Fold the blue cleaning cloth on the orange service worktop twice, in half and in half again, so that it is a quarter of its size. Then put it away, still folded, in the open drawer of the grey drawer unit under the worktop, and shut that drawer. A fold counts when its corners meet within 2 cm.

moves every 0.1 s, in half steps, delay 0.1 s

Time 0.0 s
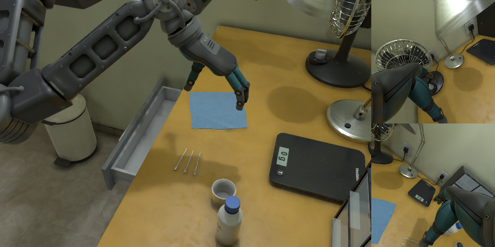C545 R517612383501600500595499468096t515488623i521606624m504606625r487607622e418602355 L566604474500600500405500533096t515512623i521394624m504394625r487393622e510626529

hold
R500504500 L500504500
R500516500e500516500 L500516500e500516500
R500530500e500532500 L500530500e500532500
R500544502e500544500 L500544500e500544500
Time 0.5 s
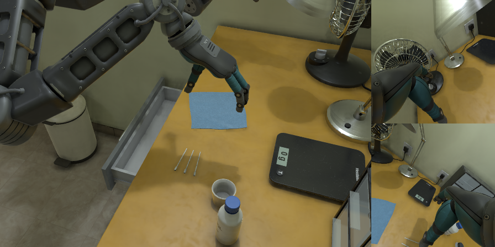C545 R517614383501600500595499468096t515488623i521606624m504606625r487607622e418603355 L566607474500600500405500533096t515512623i521394624m504394625r487393622e510627529

R500552500e496546501 L500552500e495548503
R500554500e496546501 L500554500e495550505
R500548500e498544500 L498548500e498546501
R500544500e500544500 L500544500e500544500
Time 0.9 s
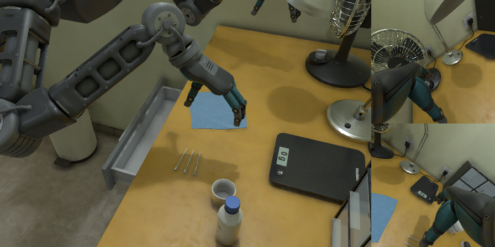C545 R517625383500600500595500468096t515488623i521606624m504606625r487607622e417613355 L566617474500600500405500533096t515512623i521394624m504394625r487393622e509637530

R500542498e500544500 L500542500e500544500
R500542500e500544500 L500542500e500544500
R500542500e500544500 L500542500e500542498
R500542500e500544500 L500542500e500542498
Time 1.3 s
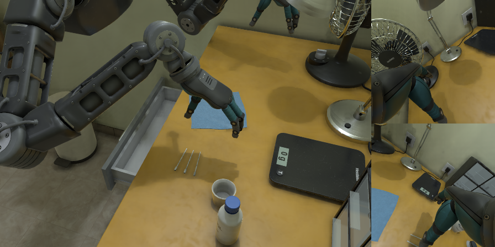C545 R517634383501600500595499468096t515488623i521606624m504606625r487607622e417622355 L566626474500600500405500533096t515512623i521394624m504394625r487393622e509646530

R500540500e500542500 L500540500e502542499
R500534500e504540499 L500534500e507538497
R500522500e507532497 L500522500e507528496
hold
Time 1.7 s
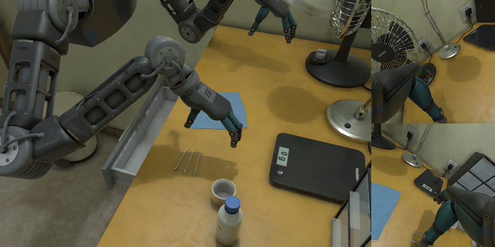C545 R517642383501600500595499468096t515488623i521606624m504606625r487607622e418630355 L566634474500600500405500533096t515512623i521394624m504394625r487393622e510655529

hold
hold
L500502500
hold
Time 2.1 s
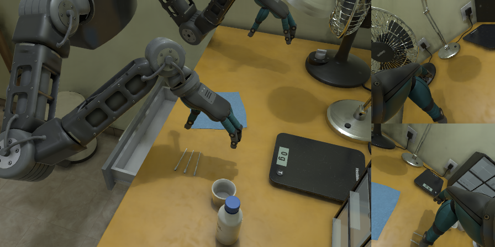C545 R517642383501600500595499468096t515488623i521606624m504606625r487607622e418632355 L566634474500600500405500533096t515512623i521394624m504394625r487393622e510656529

B497500498
B487500493
B472500485
B457500478
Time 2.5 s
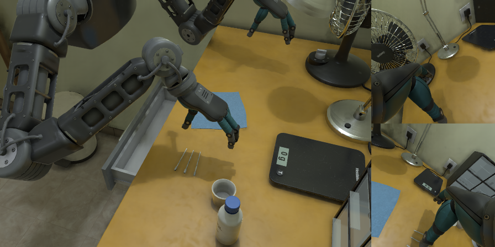C545 R513642382501600500594499467096t515488623i521606624m504606625r487607622e415632356 L564634474500600500406500534096t515512623i521394624m504394625r487393622e509656529

B446499472
B440498468
B439496467
B443495470
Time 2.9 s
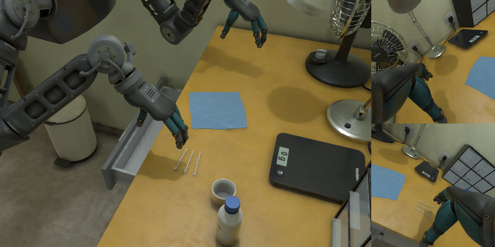C545 R482642384501600500591499459096t515488623i521606624m504606625r487607622e386632364 L540634470500600500409500541096t515512623i521394624m504394625r487393622e492656530

B452495474
B465496481
B480497489
hold
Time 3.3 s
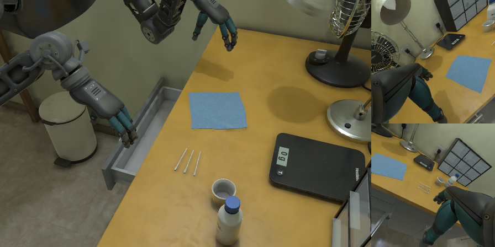C545 R456642385500600500588500453096t515488623i521606624m504606625r487607622e357632373 L520635468500600500412500548096t515512623i521394624m504394625r487393622e475656530

hold
hold
hold
hold
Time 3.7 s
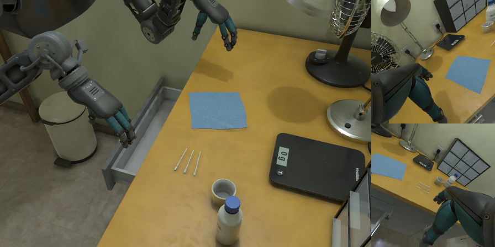C545 R457642385501600500588499453096t515488623i521606624m504606625r487607622e355632374 L520634467500600500412500548096t515512623i521394624m504394625r487393622e474656530

hold
hold
R515502506500496500500t500504501i500496501m500495500r500495500 L501502494500498500500t500496501i500504501m500505500r500505500e503498503
R530504511502490500500t500511501i500488501m500488500r500488500 L501508488498494500500t500489501i500512501m500512500r500512500e506498508
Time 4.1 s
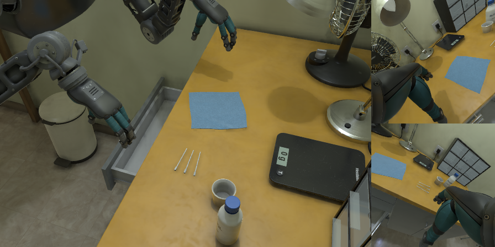C545 R456642385501600500588499453096t515488623i521605624m504606625r487607622e355632374 L520634467500600500412500548096t515512623i521395624m504394625r487393622e474656530

R557506520504484499500t500512501i500486501m500488500r500488500 L503514480496490501500t500488501i500514501m500512500r500512500e512496511
R579510529505478497500t500513500i500489500m500488500r500488500 L506518473496488501500t500487500i500511500m500512500r500512500e514494511
R595512535505474497500t500512500i500489500m500488500r500488500 L506522466496486501500t500488500i500511500m500512500r500512500e516492510
R600514538505470497500t500512500i500489500m500488500r500488500 L507524463494484501500t500488500i500511500m500512500r500512500e515490508
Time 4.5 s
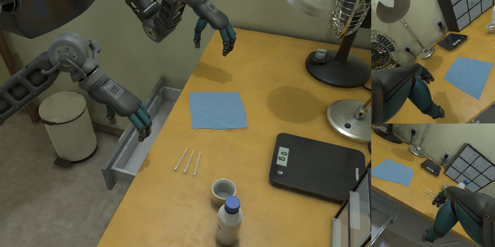C545 R469644390501600503594500465072t515503624i521590626m504591625r488591622e365636374 L520637462500600497409501541072t515497624i521410626m504409625r488409622e476655532

R600514538504470499500t500513500i500489500m500488500r500488500 L505526462494484501500t500487500i500511500m500512500r500512500e515490506
R602514538507470497500t500511500i500490500m500489500r500489500 L505524462494484501500t500489500i500510500m500511500r500511500e516488504
R602514538507470497500t500503500i500498500m500499500r500494500 L505524462494484501500t500497500i500502500m500501500r500506500e516488500
R602514537507470497500t501513498i500492499m500496499r500496500 L505524462494482501500t501487498i500508499m500504499r500504500e515488497
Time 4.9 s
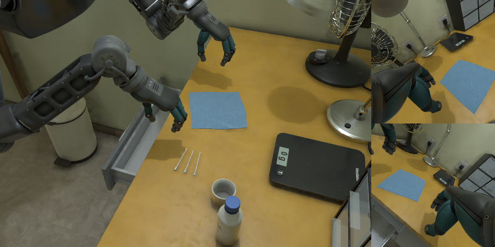C545 R490647398500600507599501486043t515518624i521576626m504576625r488576622e385640378 L521643454499600493405501530043t515482624i521424626m504424625r488424622e479653533

R600514536505470497500t500500499i500498500m500499500 L505524462494482501500t500500499i500502500m500501500e515486495
R600512536505472497500t501511498i500491499m500494499r500499500 L504524464494484501500t501489498i500509499m500506499e515486495
R596512537505474497500t499497501i500501500m500498500 L504524466494486501500t499503501i500499500m500502500e515484495
R589512533505474497500 L505522468494486501500e514484493
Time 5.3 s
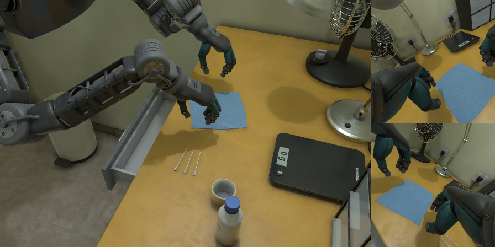C545 R511649406499599510600500507032t516525623i521570625m504573625r488574622e404639385 L522648447500599490402502518032t516475623i521430625m504427625r488426622e483650532

R566510524505480497500 L504516474496488501500e514484493
R544508514503488497500 L502510482e509490496
R521504507t500499500 L500504492498498500500t500501500e506494499
R506502501 L499502498
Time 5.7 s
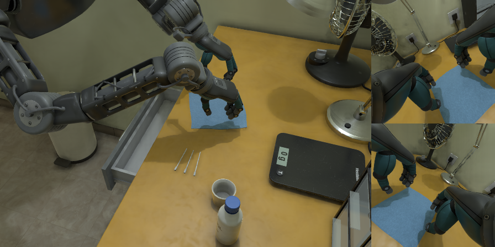C545 R524651411499599513598498520037t515521624i521573625m504573625r488574622e416635391 L523651442500599487401502512037t515479624i521427625m504427625r488426622e485647531

R500500500500500500500
hold
hold
R500510502 L500510500502500500500
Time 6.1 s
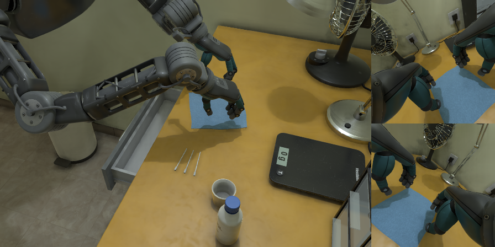C545 R524651411499599513598498520038t515520624i521573625m504573625r488574622e417635391 L523651441501599487401502512038t515480624i521427625m504427625r488426622e486647531

R499520504498502501500 L499520498503500503500e506496508
R498534508495502503500 L495532495503502503500e513492513
R500540510495502503500 L497538495503502503500e509496512
R500538508498502501500 L499538498503504503500
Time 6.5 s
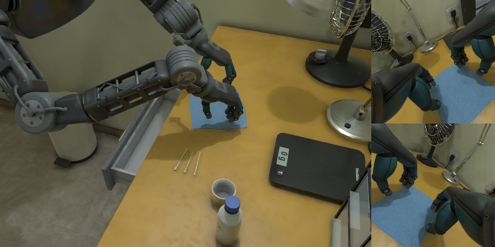C545 R524656412498599511598500519038t515520624i521573625m504573625r488574622e417636392 L522656441499599489401501512038t515480624i521427625m504427625r488426622e487646532

R497530503498502500500 L499532498
R498522501498502500500 L499520498502500500500
R500512500 L498510500
R502504500 L500504500
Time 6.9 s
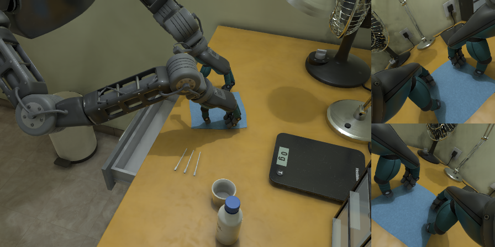C545 R524662413498600509598500517038t515520624i521573625m504573625r488574622e415639393 L522661441498600491401499513038t515480624i521427625m504427625r488426622e486647533

L502502500
hold
hold
R502504500 L502504500
R504508501 L504508499
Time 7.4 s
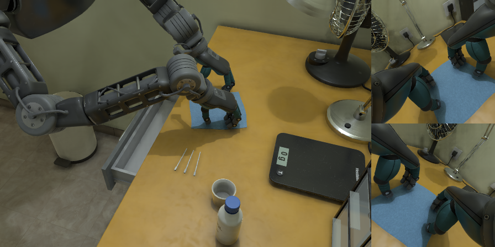C545 R524662413498600509598500517038t515520624i521573625m504573625r488574622e415639393 L522662441498600491401499513038t515480624i521427625m504427625r488426622e486647533

R504508501 L504508499
Rm500502501 L502504500
Rm500503502
hold
Rm500504502
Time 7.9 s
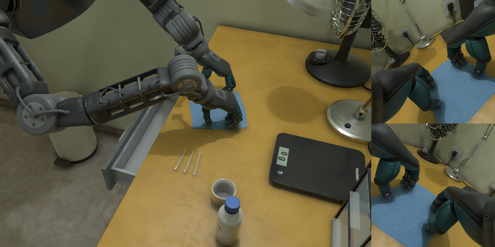C545 R525662413499600509598500517037t515520624i521573625m504571624r488574622e416639393 L523663440498600491401499513038t515480624i521427625m504427625r488426622e486647533

L502504500
Rm500505502 L504508499
Rm499506502 L504508501
Lm500498501
Rm499506502
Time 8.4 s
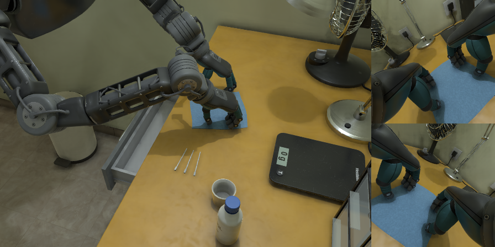C545 R525662413499600509598500517038t515520624i521573625m504572625r488574622e416639393 L524663440498600491401500513038t515480624i521427625m504428624r488426622e486647533

Rm500506503 Lm500497502
Rt500505500i500496500m500499502r500495500 Lt500494500i500504500m500502501r500505500
R498510500m500497501 L500508502t500495500m500503501
Rt500505500i500496500m500495500r500495500 L498510501500500498500t500495500i500504500m500504501r500505500
Rt500504500i500496500m500495500r500495500 Lt500495500i500504500m500504501r500505500
Rt500504500i500496500m500496500r500495500 Li500504500m500504500r500505500
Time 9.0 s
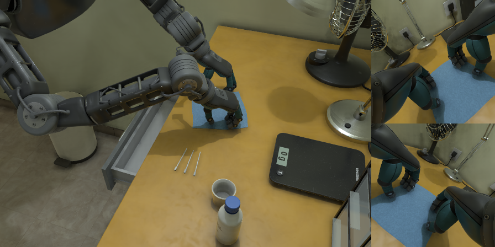C545 R525662413499600509598499518030t515525624i521569625m504569625r488569622e416639393 L524663440499600490401500513030t515476624i521431625m504431625r488431622e486647534

Rt500504500i500496500m500496501r500495500 Lt500495500i500504500m500504500r500505500
Rt500505500i500496500m500497501r500495500 Lt500495500i500504500m500504500r500505500
R496508501t500505500i500496500m500497501r500495500 L498508501t500495500i500504500m500504501r500505500
Rt500505500i500495500m500496501r500495500 Lt500495500i500504500m500504501r500505500
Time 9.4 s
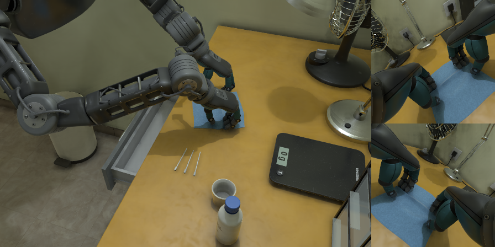C545 R525662413499600509598500518020t515529624i521564625m504563625r488563622e416639393 L524663440499600490401501513021t515472625i521436625m504437625r488437622e486647534

Rt500505500i500495500m500496501r500494500 Lt500495500i500505500m500504500r500505500
Rt500505500i500495500m500496501r500494500 Lt500495500i500505500m500504500r500505500
Rt499505500i500495500m500496501r500494500 Lt500495500i500505500m499504500r500505500
Rt499505500i500495500m500496501r500494500 Lt500495500i500505500m499504501r500505500
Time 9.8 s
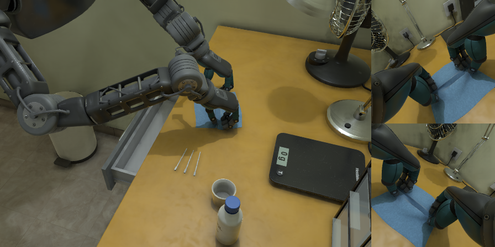C545 R525662413499600509598500518008t516535625i521559625m504557625r488556622e416639393 L524663440499600490401501513009t515466625i521441625m505442625r488444622e486647534

Rt500505500i500495500m500496501r500494500 Lt500495500i500505500m500504501r500506500
R496506499t500506500i500494500m500496501r500495500 Lt500495500i500505500m500504501r500506500
Rt500508499i500494499m500495500 Lt500494500i500506500m500505501
Rt500509499i500492498m500494500 L495508503t500493499i500506499m500505500
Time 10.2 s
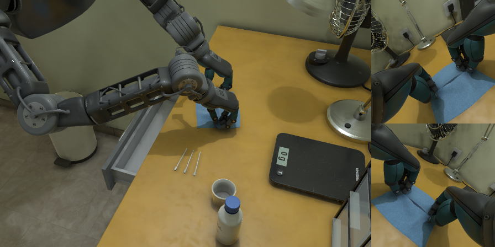C545 R525662413499600509598500518001t515538626i521554626m504552626r487548622e416639393 L524663440500600490401501513000t515461625i521446626m504448625r487451622e486647534

Rt500508497i500495498m500498498 Lt500493499i500506498m500501500
Rt501514496i499492498m500496498 Lt500491497i499506498m500502499
Rt501517494i499492497m500495497 Lt500486495i499508497m500504498
L495508503t501484494i499510496
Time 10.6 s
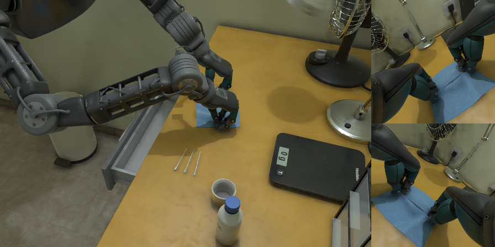C545 R525662413499600509598500518000t515539626i521550625m504552626r487547622e416639393 L524663440500600490401501513000t515461626i522448626m504449626r488453622e486647533

R496508499i499492497 L495506503
R496500499 L495500503
R496490499 L498490501
R498476500 L498476501
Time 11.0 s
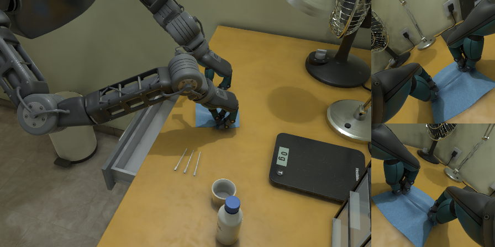C545 R525662413498600509598500517000t514544624i522549625m504550625r487547622e416639393 L524663440499600491401501513000t516460625i522448626m504451625r488453622e486647533

R500460500 L500460500e515480495
R502450500 L500450498e529466499
R502446500 L502444499e530464495
R496448501500502500500 L498448501500504500500e520474494
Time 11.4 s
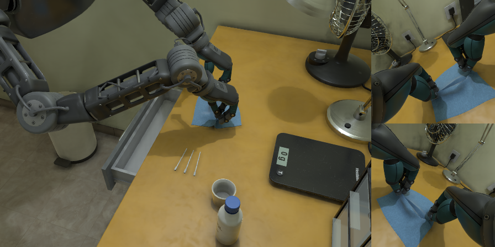C545 R524655413498600509598500517000t513544624i522550626m504550625r487547622e417636392 L523656440499600491401501513000t516460625i522448626m504451625r488453622e489643533

R483456502500508500500t502502499i499499499m500500499r500504500 L491456502500508502500
R469468503500514500500 L483470502500514502500
R457482506500520500500t502504499i499498499 L479480503500520500500
R449488508500524502500t502510497i499494498m500497499 L474488504500524500500
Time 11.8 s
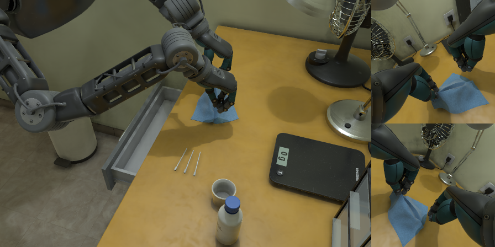C545 R521645413499600509599500512000t514543624i521551626m504550625r488550622e417634390 L522647441498600490402500519000t516460625i522448626m504451625r488453622e492640532

R446492510500526502500t502511497i499493498 L472492506500526500500
R446492510500526500500t502508497i499494498m501498499 L472492504500526500500
R449494508500524500500t502504498i500496498m501499499 L474492504500526500500
R457494506502520500500t502502499i500497499 L479494503500522500500
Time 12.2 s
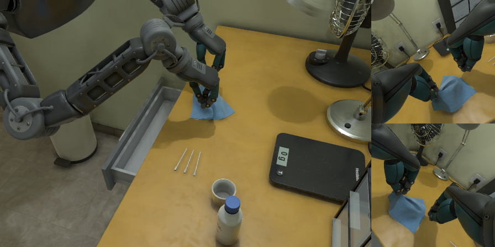C545 R511643415501600509600500494000t513544624i521551626m504550625r487551622e410638388 L516645442497600491407501536000t516460625i522448626m504451625r488453622e493640536

R470494505501514502500t502506498i500497499 L485496503500516500500
R483498502500508502500t502508498m500498500 L491498502
hold
Rt502507498 L500500500
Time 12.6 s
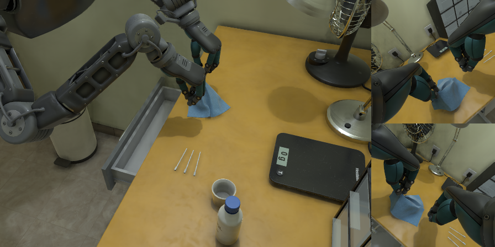C545 R504642416501600510599500483000t513542624i521549625m504550625r487551622e406640387 L513643442496600491411501546000t516460625i522448626m504451625r488453622e493641538

Rt502504499i500499499m500499499
Rt502503499m500500499
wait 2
R502500500t502500500i500506502m500503501r500503500 L504502501
R508502502500498500500t502490501i501512502m500508501r500511500 L509504504500498500500
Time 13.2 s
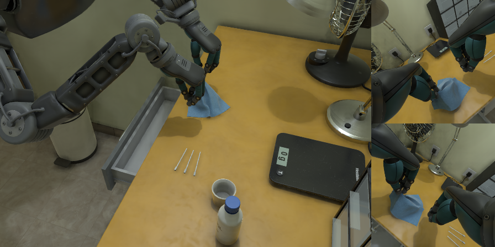C545 R504642416501600509599501483000t513541625i521549625m504551625r487551622e406640387 L513643442496600491411501546000t516460625i522448626m504451625r488453622e493641538

R516506504502494500500t502481500i500519501m500519501r500520500 L517506508500492500500
R521510507502492499500t501481499i500518500m500515499 L526508512500488500500
R525512508502490499500i499514498m500512499r500509499 L530512513500486500500
R527512508502488500500i500508498m500507499r500505500 L529514515500488500500
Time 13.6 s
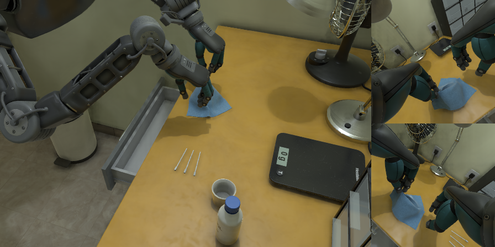C545 R508644417501599511599500488032t515523624i521569626m504569625r487571622e408640388 L518645444497600491408501540000t516460625i522448626m504451625r488453622e493641539

R529512509502488500500t500498500i500504499m500505500r500503500 L523520516500488500500
R529514509502490499500 L519524515500488500500
R529514509502490499500 L511532515500490500500
R529514509502488500500 L507534514500490500500e496508518
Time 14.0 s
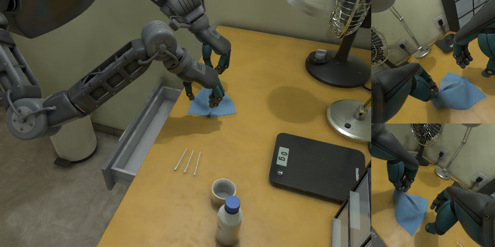C545 R513646419500599512600501495038t515520624i521573625m504573625r487573622e411639390 L522649447497600490406500533000t516460625i522448626m504451625r488453622e492642541

R527512506502488500500 L507534514500492500500
R527512508504490499500 L507530512500492500500
R521510505502492499500 L505526512500494500500
R514506503 L503518507500496500500
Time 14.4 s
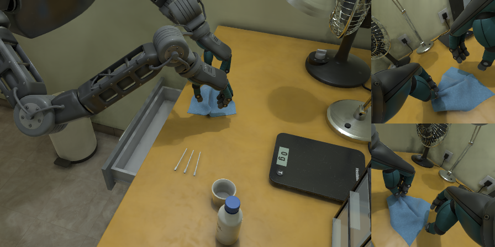C545 R519649421499599514600501503038t515520624i521573625m504573625r487573622e414639392 L523656450498599490404500527000t516460625i522448626m504451625r488453622e491644545

R508502502500496500500 L501510504
L502504500500498500500
L500500500
hold
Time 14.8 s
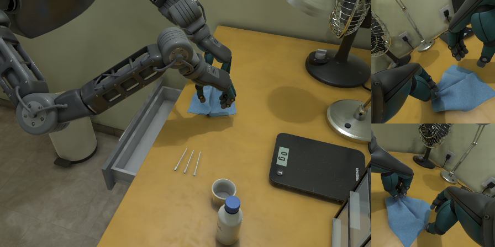C545 R520649421498599514600501506038t515520624i521573625m504573625r487573622e416638393 L523658451498599490403500526000t516460625i522448626m504451625r488453622e490645546

hold
R499508504t500502500i500499500r500498500
R500516508498500500500t500507499i500497500m500499500
R499528514496500499500t500502500m500497500
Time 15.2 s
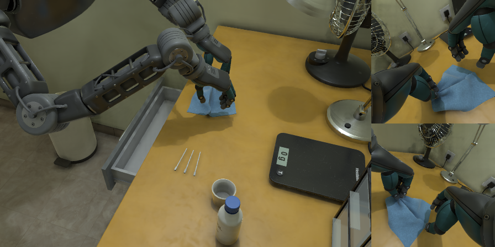C545 R520650421498599514600501506037t515521624i521573625m504573625r487573622e416638393 L523658451498599490403500526000t516460625i522448626m504451625r488453622e490645546

R497536520496498499500t500503500m500499500
R497542520496498499500t500498500
R496540518496498501500t500499500m500499500
R497532512m500499500
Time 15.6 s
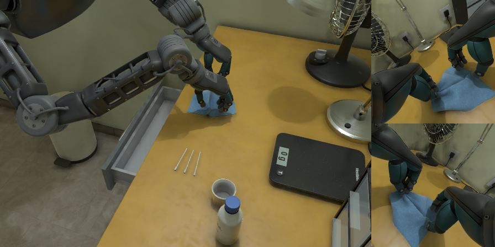C545 R520658425499599511600500507032t515524624i521570625m504572625r487572622e414641395 L523658451498600490403500526000t516460625i522448626m504451625r488453622e490645546

R499524506498500500500
R500516502
R500510500
hold
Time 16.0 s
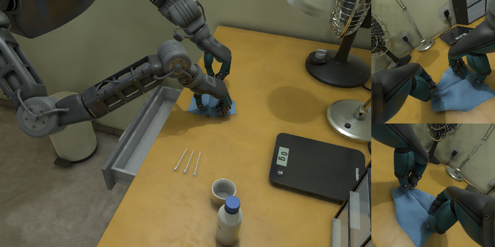C545 R519662426499600509600500507032t515523624i521570625m504570624r487572622e413643396 L523658450498599490403500526000t516460625i522448626m504451625r488453622e490645546

hold
Rm500501501
hold
Rt500504500i500495500m500497501r500495500
R498508500
R498510500i500495500m500497501r500494500
Rt500503500i500495500m500497501r500494500
